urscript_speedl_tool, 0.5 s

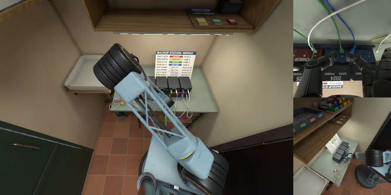R 127 824 549, -4 74 67, -100 -4 -2, 22, tips 0 -24 176, 30 123 158, 0 22 178, -30 125 156. Base. Camera 898, 0 83 55, 100 0 0

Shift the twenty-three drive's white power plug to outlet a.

speedl(in_tool([0.004, -0.001, 0.018, 0.00, 0.00, 0.00]), a=5)
rq_move(218)
set_thumb([0.000, 0.000, 0.000])
set_index([0.000, 0.000, 0.000])
set_middle([0.000, 0.000, 0.000])
set_ring([0.000, 0.000, 0.000])
set_base([0.000, 0.000, 0.000])
